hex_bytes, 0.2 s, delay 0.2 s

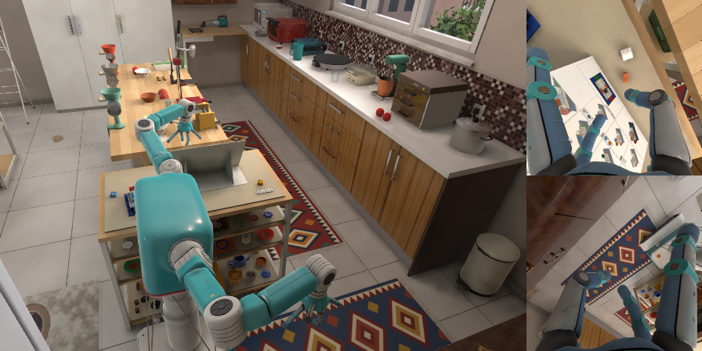R 187 974 661, 0 100 0, -41 0 91, 18, tips 0 -16 123, 95 0 110, 0 16 123, -96 0 108. L -414 987 1777, -12 99 -7, -55 -1 84, 43, tips 0 28 123, 96 0 108, 0 -28 123, -96 0 109. Base. Camera 1202, 2 56 83, 100 -4 0

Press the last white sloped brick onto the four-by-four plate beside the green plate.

7DC80880880280A800D948008008008008008008008008008008008008198AC9BF7EB82D909A99800800800800800800800800800800800800800800800
